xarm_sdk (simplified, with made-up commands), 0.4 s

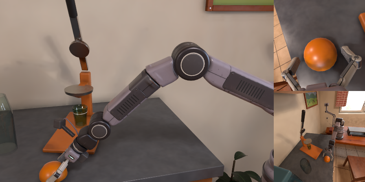R 589 343 14, 59 34 -73, 49 -87 -1, 92. Camera 78 765 478, 47 -82 -33, -86 -50 1
arm.set_servo_cartesian([589.1, 342.5, 13.9, -179.4, -42.9, 29.1])
arm.set_gripper_position(850)

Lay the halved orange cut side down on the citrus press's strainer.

arm.set_servo_cartesian([589.5, 342.8, 14.4, -179.4, -43.0, 29.5])
arm.set_gripper_position(637)
